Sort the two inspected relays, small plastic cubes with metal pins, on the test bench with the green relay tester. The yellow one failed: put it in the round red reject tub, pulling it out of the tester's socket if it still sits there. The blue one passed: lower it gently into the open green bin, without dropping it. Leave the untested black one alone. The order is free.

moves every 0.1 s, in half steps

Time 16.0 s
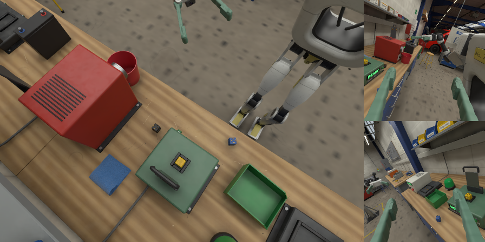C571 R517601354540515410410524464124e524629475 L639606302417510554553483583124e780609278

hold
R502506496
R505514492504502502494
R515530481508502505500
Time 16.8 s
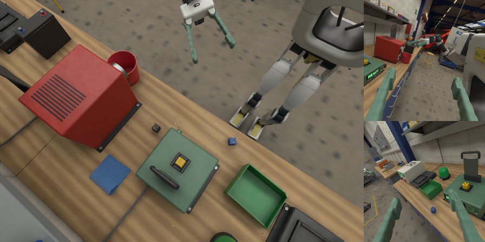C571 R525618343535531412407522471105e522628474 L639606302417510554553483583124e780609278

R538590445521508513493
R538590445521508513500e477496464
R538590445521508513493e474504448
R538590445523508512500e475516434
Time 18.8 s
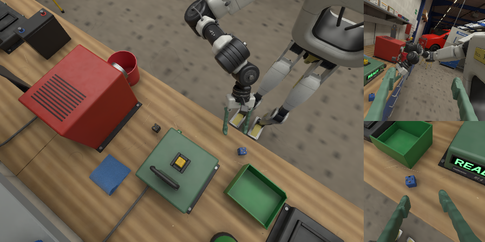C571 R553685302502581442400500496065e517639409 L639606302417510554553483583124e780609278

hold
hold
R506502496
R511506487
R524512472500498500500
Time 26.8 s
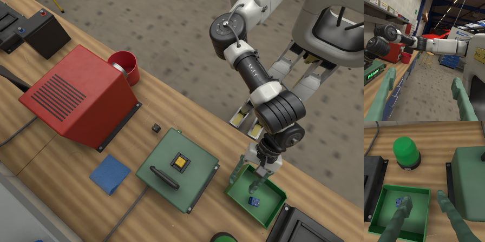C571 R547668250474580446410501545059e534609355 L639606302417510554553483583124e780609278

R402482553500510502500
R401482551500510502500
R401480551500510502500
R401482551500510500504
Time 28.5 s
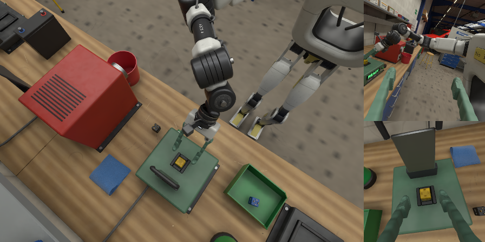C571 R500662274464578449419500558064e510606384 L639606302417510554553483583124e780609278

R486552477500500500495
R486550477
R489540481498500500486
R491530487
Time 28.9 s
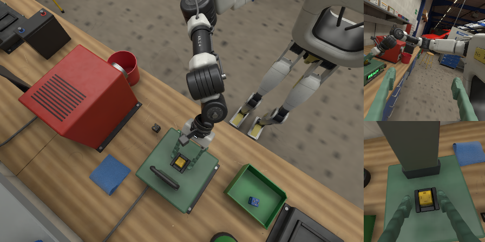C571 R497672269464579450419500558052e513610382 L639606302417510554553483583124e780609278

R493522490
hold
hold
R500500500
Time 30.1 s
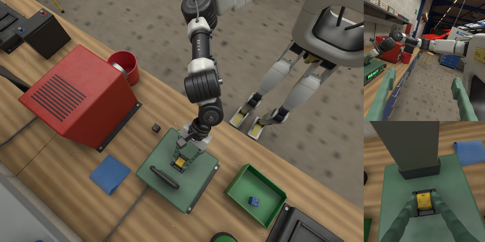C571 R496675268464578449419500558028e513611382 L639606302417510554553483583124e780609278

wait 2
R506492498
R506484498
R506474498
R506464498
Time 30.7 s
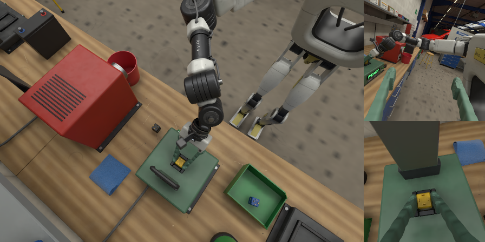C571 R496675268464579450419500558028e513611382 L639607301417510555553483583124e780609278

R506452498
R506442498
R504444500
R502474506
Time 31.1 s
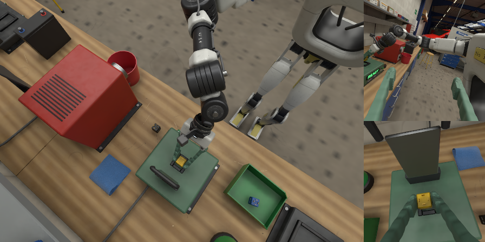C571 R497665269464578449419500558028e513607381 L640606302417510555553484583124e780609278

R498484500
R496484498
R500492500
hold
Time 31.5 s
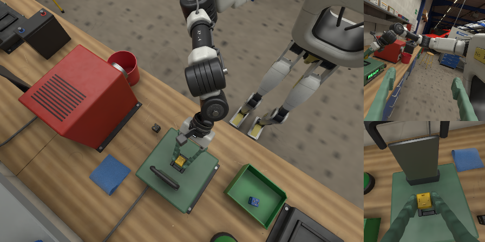C571 R496663268464578449419500558028e512606380 L639606302417510555553483583124e780609278

hold
hold
hold
hold
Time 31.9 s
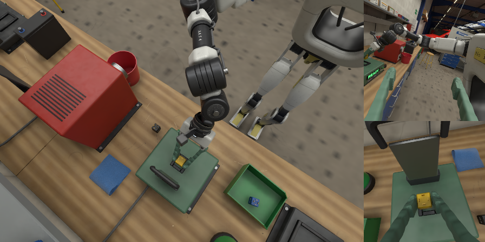C571 R496663268464578449419500558028e512606380 L639606302417510554553483583124e780609278

R499496512
R498492526500502500500
R495488546502504500500
R493486567502506498500
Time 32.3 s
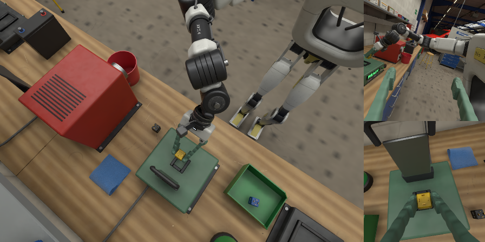C571 R496661275463578450420500560028e510606384 L639606302417510555553483583124e780609278

R490482587502508498500e468484560
R485480601502510498500e461458573
R482478608504510496500e462436579
R478480608504510496500e466428583
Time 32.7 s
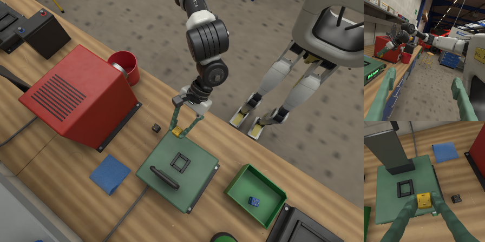C571 R493656297461579453424501565028e503598399 L639606302417510555553484583124e780609278

R472484608504510496500e472430584
R466490607506510496500e478446586
R457490605504510496500e488468587
R453492602504512498500e492484589
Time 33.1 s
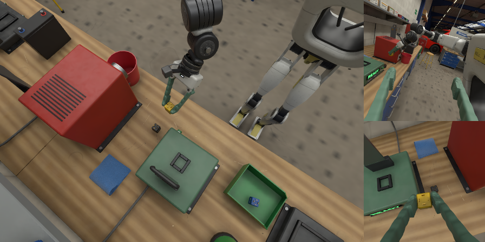C571 R485654319459581458429501571028e498587419 L639606302417510554553483583124e780609278

R449498600504510498500e498492588
R445500596504510498500
R438502593502510496500
R436504589502510496500
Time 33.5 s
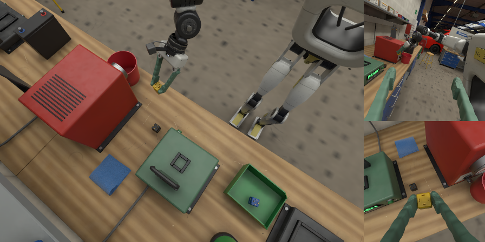C571 R473654340458583463435501576028e498587438 L639606302417510554553483583124e780609278

R432506585502510498500
R428508583504512500500
R424512582502512500500
R421512576502510498500
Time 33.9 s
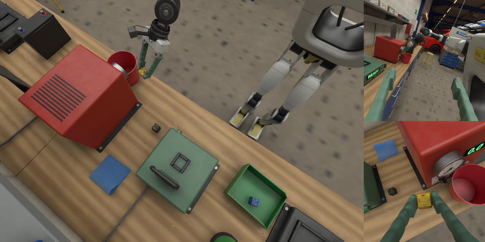C571 R457656357456584467441501581028e501587453 L639606302417510554553483583124e780609278

R421514572502508498500
R419516570502510498500
R415518568502510500500
R414520564502510500500
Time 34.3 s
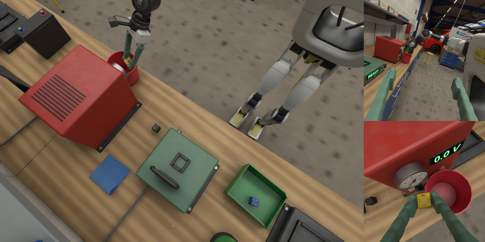C571 R439660372456585472447500585028e504587460 L639606302417510554553483583124e780609278

R424518556502508500500
R437514547502506500500
R456510533500506500500
R473506520
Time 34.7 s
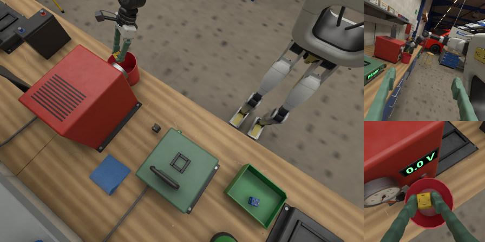C571 R427663381455586474451501587028e504588461 L639606302417510554553483583124e780609278

R489502509
hold
R500498500
hold
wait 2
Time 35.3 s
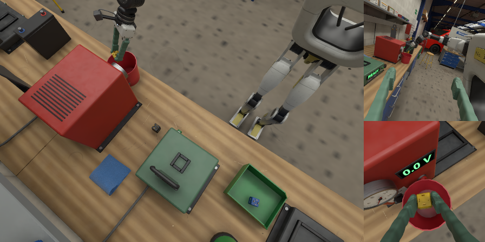C571 R426663382455586474451500587028e504588461 L639606302417510554553483583124e780609278

R500510498502500498500
R500524498
R498544498504500496500
R498560498505500492500
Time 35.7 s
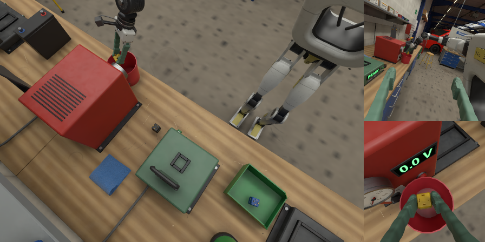C571 R426670382458587476451500587028e503589458 L639606302417510554553483583124e780609278

R498572496505500490500e489514465
R498578496505500492500
R498578496505500492500
R498576498505500492500
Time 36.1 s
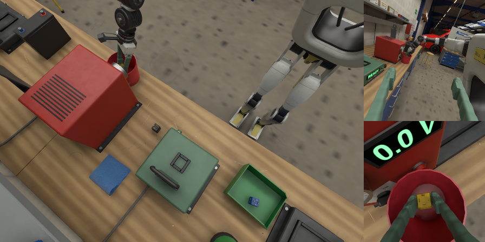C571 R426686381464591480451500587028e501593450 L639606302417510554553483583124e780609278

R498566498505500492500
R498550498504500494500
R498534498
R500524500502500498500
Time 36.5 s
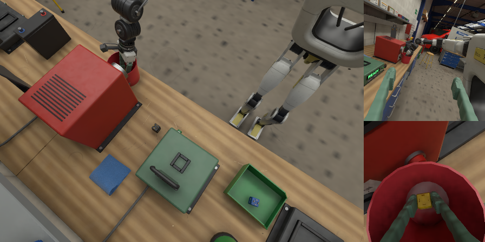C571 R425697380468593482451500587028e500598443 L639606302417510554553483583124e780609278

R500516500
R500514500500500500514
R500510498500500500500
hold
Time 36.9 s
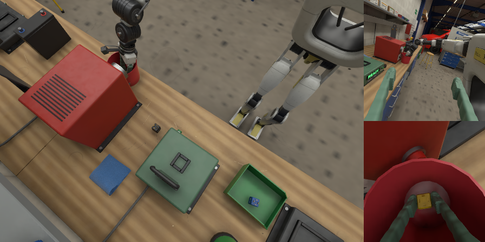C571 R425699380469593482451500587035e500599441 L639606302417510554553483583124e780609278

R500500500
hold
hold
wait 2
R500490500
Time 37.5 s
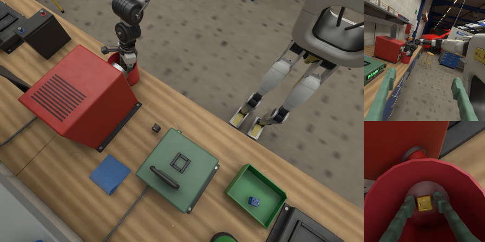C571 R425699380469593482451500587042e500599441 L639606302417510554553483583124e780609278

R500474502498500502500
R502450502496500506500
R504428502495500508500
R504406502493500511500
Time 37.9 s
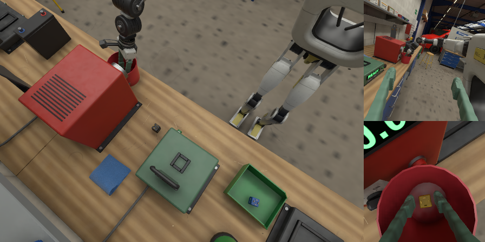C571 R425689381465591480451500587042e501595447 L639606302417510555553483583124e780609278

R506394504493500513500
R512390505493500513500
R521394511493500513540
R538404521491500515540
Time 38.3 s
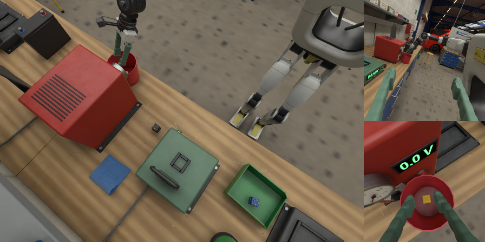C571 R428666382456586475451500587042e504589461 L639606302417510555553483583124e780609278

R554418532489500517540
R561436536489500517540
R559454534491500513540
R544472523495500508540
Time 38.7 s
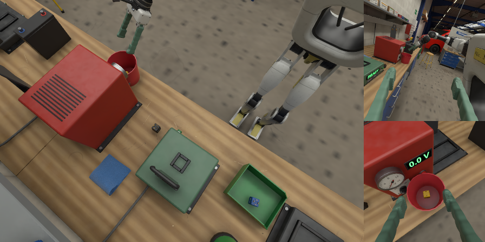C571 R440651389446578470451500587090e513584479 L640606302417510555553483583124e780609278

R525484512498498504534
R510494505
R502500502498500500500
hold
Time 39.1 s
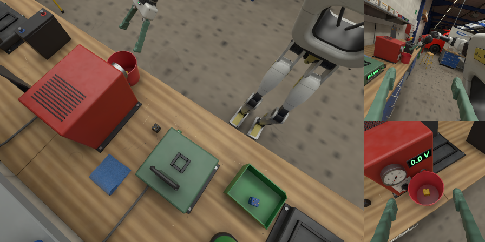C571 R444649391444576468451500587124e516582483 L639606302417510555553483583124e780609278

hold
hold
hold
hold
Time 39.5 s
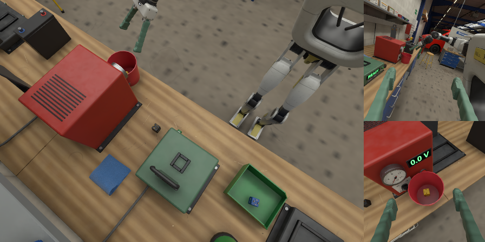C571 R444649391444576468451500587124e516582483 L639606302417510554553483583124e780609278

hold
hold
hold
hold
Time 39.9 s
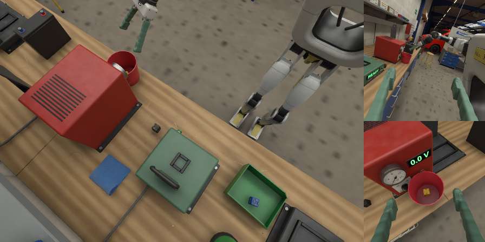C571 R444649391444576468451500587124e516582483 L639606302417510554553483583124e780609278

hold
hold
hold
hold
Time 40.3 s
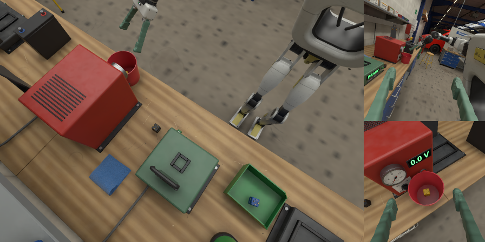C571 R444649391444576468451500587124e516582483 L639606302417510554553483583124e780609278

done
